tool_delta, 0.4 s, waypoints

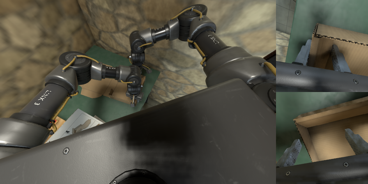R -1 586 401, 0 100 0, -34 0 -94, 98. L -22 659 249, 0 100 0, -94 0 34, 42. Base. Head -19 65. Camera 678, 0 90 43, 100 0 0

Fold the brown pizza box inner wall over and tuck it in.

R529499501500499500474 L500496503500500500479 B500500500
